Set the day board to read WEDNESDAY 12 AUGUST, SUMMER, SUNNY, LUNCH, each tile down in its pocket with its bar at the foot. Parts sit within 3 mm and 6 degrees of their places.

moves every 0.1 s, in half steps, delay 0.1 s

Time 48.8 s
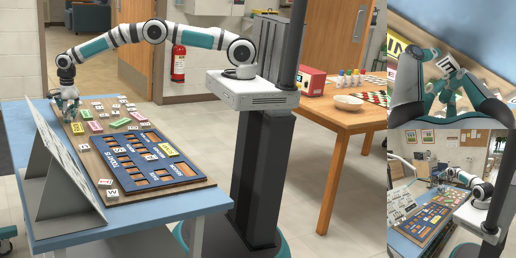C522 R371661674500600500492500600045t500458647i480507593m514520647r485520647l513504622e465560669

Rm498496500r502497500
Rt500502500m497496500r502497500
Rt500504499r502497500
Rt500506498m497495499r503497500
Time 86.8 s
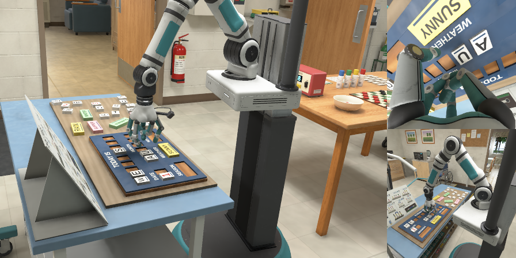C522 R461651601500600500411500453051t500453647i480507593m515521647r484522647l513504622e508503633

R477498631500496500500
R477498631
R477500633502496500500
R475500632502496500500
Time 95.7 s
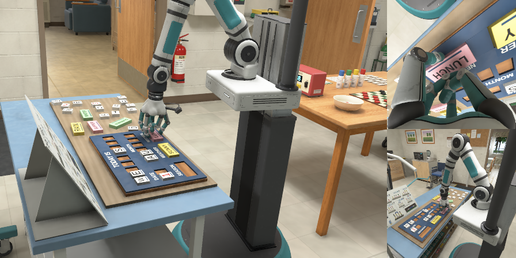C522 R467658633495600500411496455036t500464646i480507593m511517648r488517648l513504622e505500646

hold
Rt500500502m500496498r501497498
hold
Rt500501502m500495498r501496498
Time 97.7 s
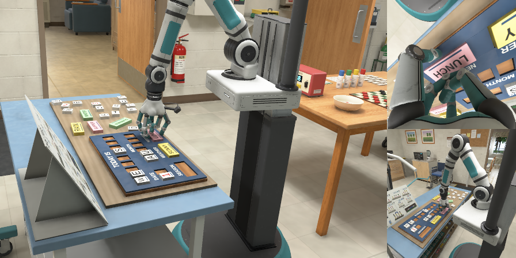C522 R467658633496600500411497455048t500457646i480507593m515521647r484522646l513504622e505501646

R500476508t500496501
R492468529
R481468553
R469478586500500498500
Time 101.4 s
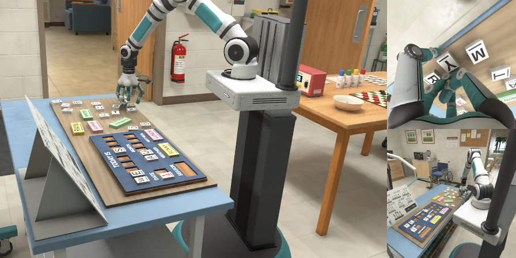C522 R430659730500600500411500454050t500453646i480507593m515521647r484522646l513504622e490520698

R504512500
hold
hold
hold
Rt500509500m498497500r502497500
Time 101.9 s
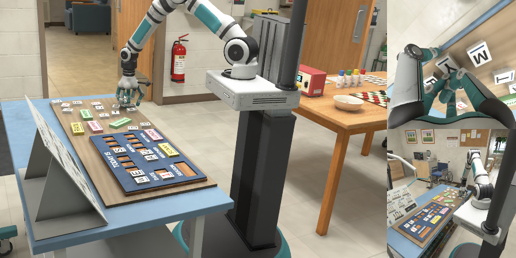C522 R430661730500600500411500454050t500453646i480507593m515521647r484522646l513504622e489522698

hold
Rt500508500m498497500r502497500
Rm498497500r502497500
Rt500502500m498496500r502497500
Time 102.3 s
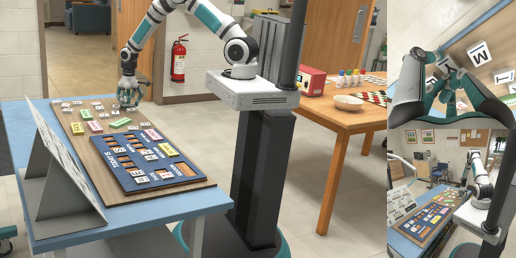C522 R430661730500600500411500454038t500462647i480507593m512517647r487518647l513504622e489522698

Rt500503500r502497500
Rt500506499m498496500r503497500
Rt500508498m498496500r503497500
Rt500509497m497495499r502496500
Rt500510496m496493497r502494499
Rm497492496r502492497
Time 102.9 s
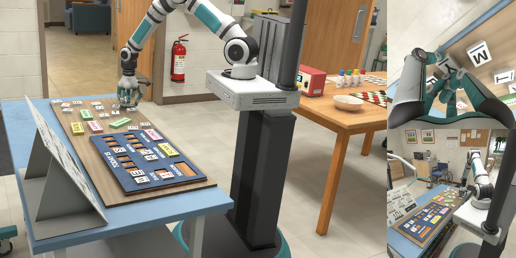C522 R430661730500600500411500454036t500464647i480507593m511517649r489518649l513504622e489522698

hold
hold
R502488498
R502474492
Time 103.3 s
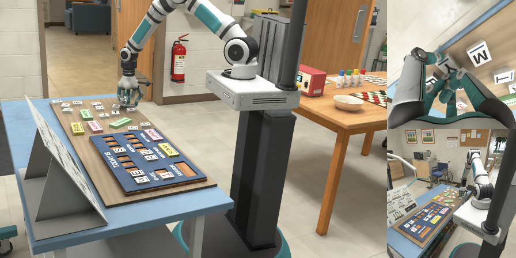C522 R430661730500600500411500454035t500463646i480507593m511517648r489517648l513504622e489522698

R498452470502500502500
R497440442
R497450406502500502500
R495472380500500504500
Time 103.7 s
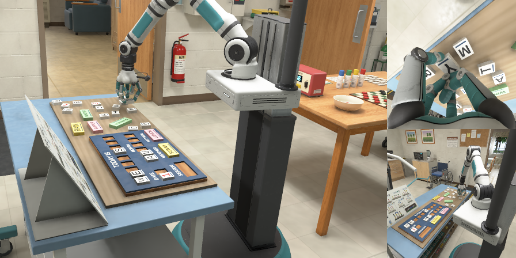C522 R429651721499600501411500454035t500463646i480507593m511517648r489517648l513504622e492515693

R495490366500500504500
R495496364500500504500
R495498364502500504500
R495498364
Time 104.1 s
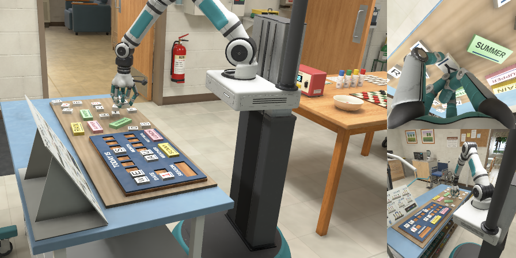C522 R427649693496600502411498454035t500463646i480507593m511517648r489517648l513504622e493509679

R495498364500500504500
R495498364
R495498364500500504500
R493498366500500504500
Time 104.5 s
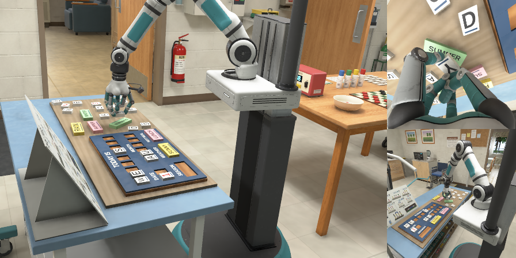C522 R426649660494600504411496455035t500463646i480507593m511517648r489517648l513504622e493507661

R493498368500500504500
R493498374500500504500
R496498390
R497500408498500502500
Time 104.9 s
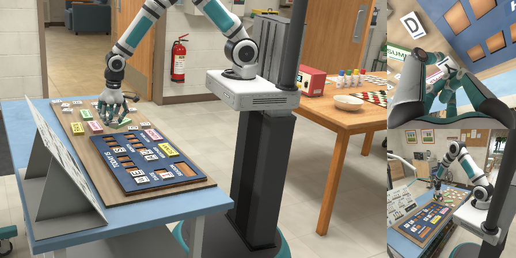C522 R424649633491599505411495455035t500463646i480507593m511517648r489517648l513504622e493509648

R496506432498500504500
R498514456
R499512476
R499508490
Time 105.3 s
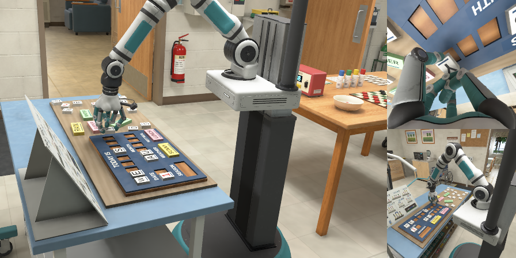C522 R423652622490599505411493455035t500463646i480507593m511517648r489517648l513504622e492512642

hold
R502500502
hold
hold
hold
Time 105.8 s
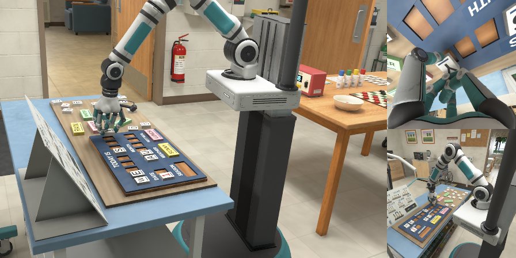C522 R423652621490599505411493455035t500463646i480507593m511517648r489517648l513504622e492513642

hold
hold
R500498504
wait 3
R502510504500500502500
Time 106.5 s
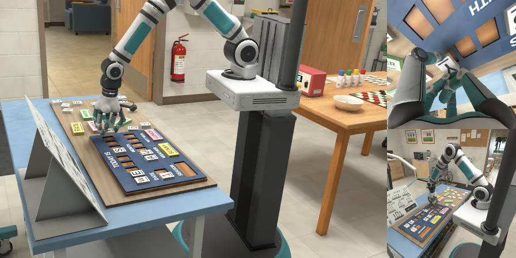C522 R423652622490599505411493455035t500463646i480507593m511517648r489517648l513504622e492513642

R502520504
R502520502500498502500
R500512500
R504506502
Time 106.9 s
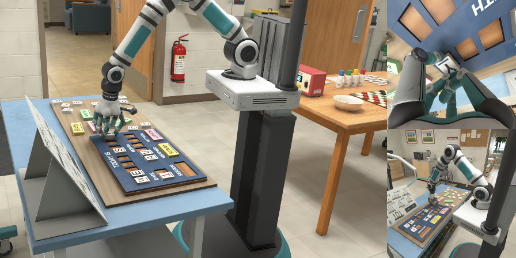C522 R423656622488599505412492454035t500463646i480507593m511517648r489517648l513504622e491514641

R506502502498500500500
R504500502496500492500
R498502504493500486500
R496504504495500484500
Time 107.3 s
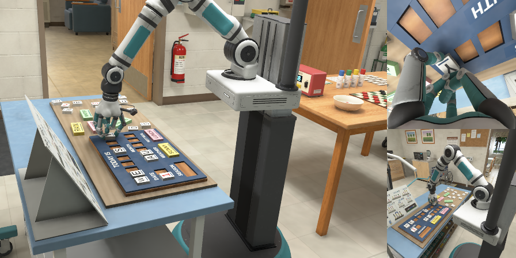C522 R423657622493600502411495454035t500463646i480507593m511517648r488517648l513504622e489516642

R496504504495500486500t500500501m500497498r501498498
R498502502497500490500m501497498r500497498
Rt500502500m501497498
Rt500505498r501495497
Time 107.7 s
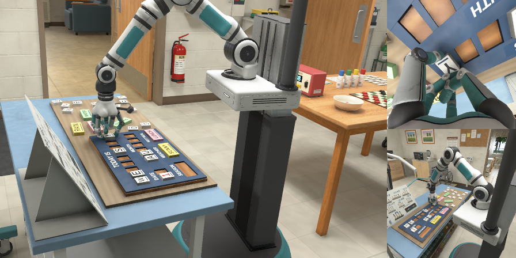C522 R423658622500600500411500454037t500461648i480507593m512516647r488516647l513504622e487518643

Rt500507497r502494497
Rt500508497m501497499r502493497
hold
Rt500490500m502503500r498503500
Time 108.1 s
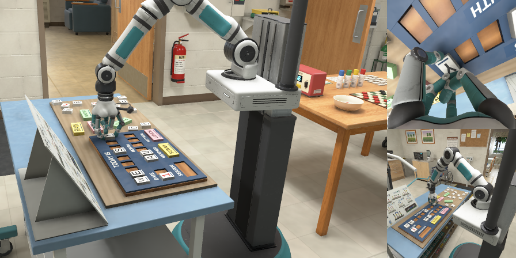C522 R423658622500600500411500454036t500462647i480507593m512516647r489516647l513504622e487518643

Rt500491499
Rt500491499m502503500r498503500
Rt500493500m503504500r497503500
Rt500497500r497503499
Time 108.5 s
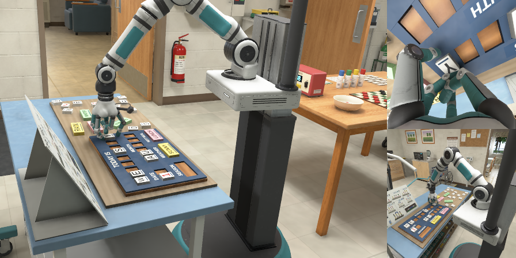C522 R423658622500600500411500454046t500453646i480507593m514519646r487519646l513504622e487518643

Rt500500501r498503500
Rt500502500
Rt500502500r500501501
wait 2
R502490502r500499500
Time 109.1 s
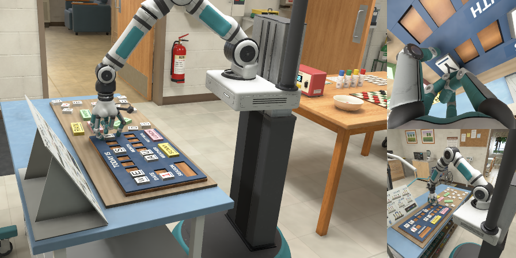C522 R423658622500600500411500454052t500452646i480507593m516522646r485522647l513504622e487518643

R498478504500498500500
R487456513500488500500
R473442523500474500500t500501500
R452448541500454500500r500501500
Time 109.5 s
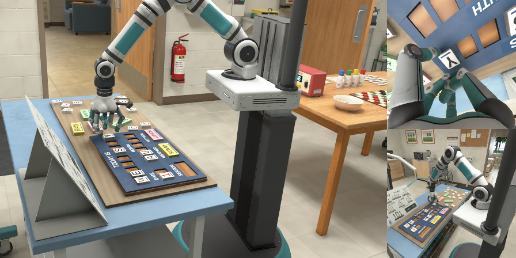C522 R421652623500600501414500449051t500452646i480507593m516522646r485521647l513504622e488516644

R435466554500438500500
R427484560500428500500
R425494562500426500500
R429498560500428500500
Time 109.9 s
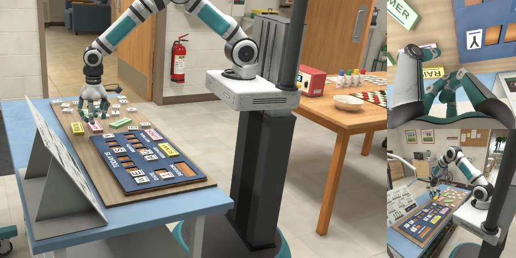C522 R407646634500600500446500416051t500453646i480507593m516522646r485522647l513504622e485517649

R433498556500434500500
R442498547500442502500
R452500539500452502500
R465498528500464502500
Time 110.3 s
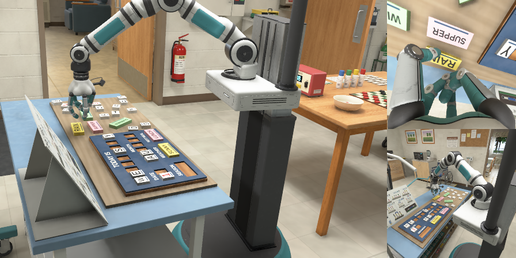C522 R392646646500600500493500400051t500453646i480507593m516522646r485522647l513504622e477528656

R477498519500476500500
R489498511500486500500
R496498506
hold
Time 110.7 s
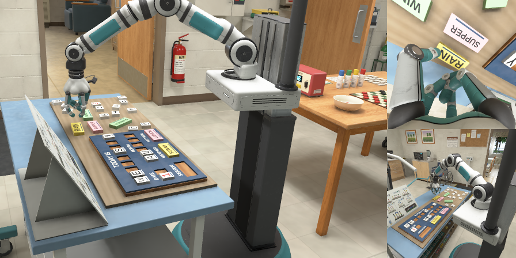C522 R389646649500600500505500400051t500453646i480507593m516522646r485522647l513504622e476530657

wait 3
R502498500
R502498498
hold
hold
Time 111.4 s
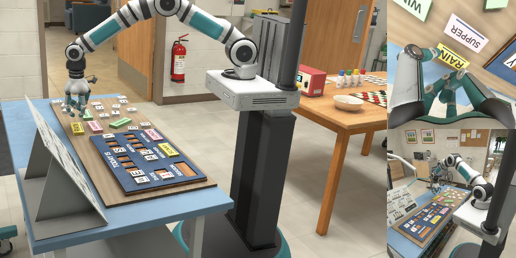C522 R389646648500600500505500400051t500453646i480507593m516522646r485522647l513504622e476530657

hold
B500497500
B502489500
B504477500
B506464500
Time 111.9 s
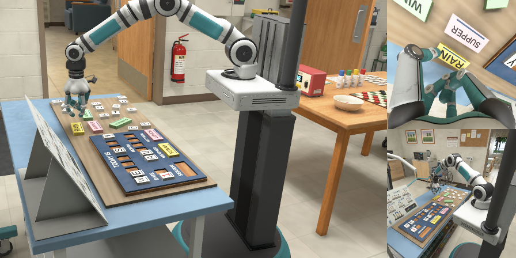C522 R388645649500600500505500400051t500453646i480507593m516522646r485522647l513504622e475530658

B507453500
B508445501
B509440501
B510436500
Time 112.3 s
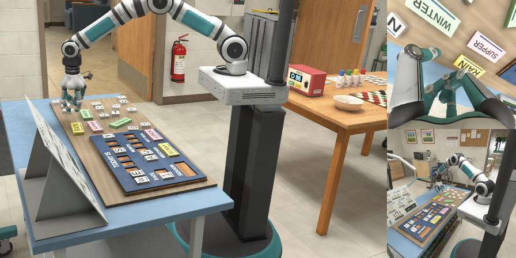C522 R378646669500600500505500400051t500453646i480507593m516522646r485522647l513504622e463530681

B511436500
B510438501
B509442501
B508449500
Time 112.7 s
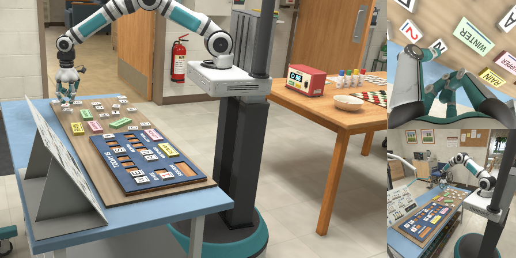C522 R365646693500600500505500400051t500453646i480507593m516522646r485522647l513504622e451530705

B507458500
B505469500
B503481500
B501492500
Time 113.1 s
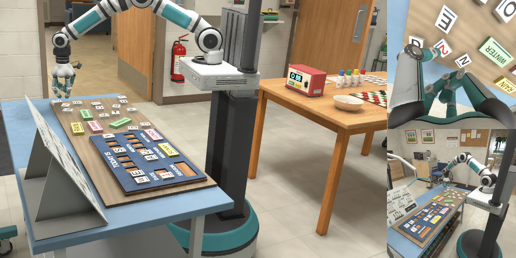C522 R357646707500600500505500400051t500453646i480507593m516522646r485522647l513504622e445530716

hold
hold
hold
hold
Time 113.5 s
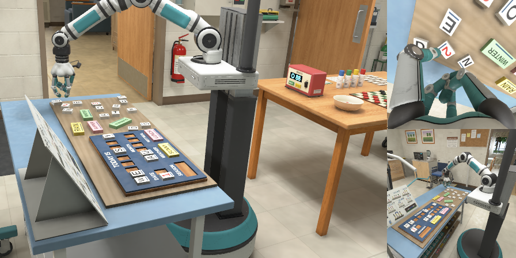C522 R357646708500600500505500400051t500453646i480507593m516522646r485522647l513504622e444530717

hold
hold
hold
R502506504
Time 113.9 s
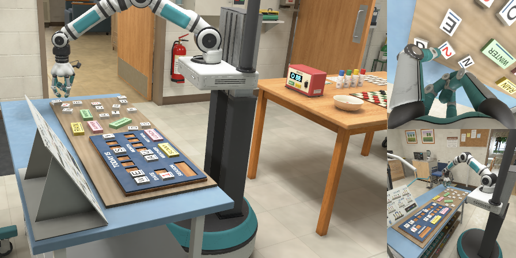C522 R357646709500600500505500400051t500453646i480507593m516522646r485522647l513504622e444530718

R502516506
R501530510
R499536512
R501534512
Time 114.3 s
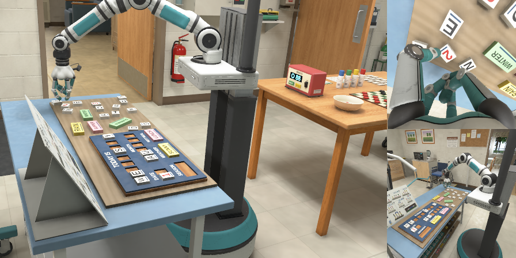C522 R357650710500600500505500400051t500453646i480507593m516522646r485522647l513504622e443532718

R503526510
R502514508
R502506504
hold
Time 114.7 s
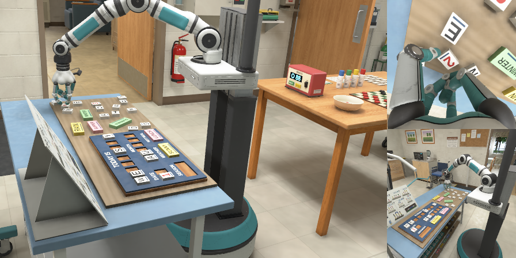C522 R357656712500600500505500400051t500453646i480507593m516522646r485522647l513504622e441536719

R502500500
hold
hold
hold
R500508502500502500500
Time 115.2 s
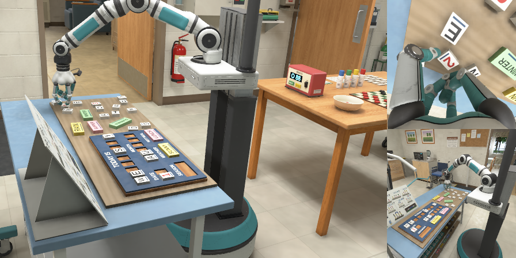C522 R357656712500600500505500400051t500453646i480507593m516522646r485522647l513504622e441536719

R500520500500504500500
R500526500
R502520500
R502510502
